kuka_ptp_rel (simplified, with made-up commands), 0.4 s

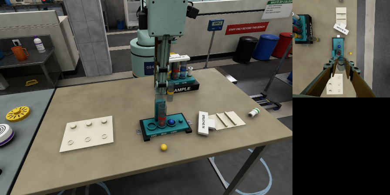R joints 10 33 90 -1 56 -91, 832 -145 1099, 1 -2 -100, 99 -15 1, 31. Torso joints 112. Base. Camera 1230 -269 1369, -77 15 -61, 21 98 -2

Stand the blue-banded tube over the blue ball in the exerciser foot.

PTP_REL {A1 -3.52, A2 0.82, A3 5.47, A4 -0.33, A5 -6.35, A6 7.97}
GRIP(25.0)
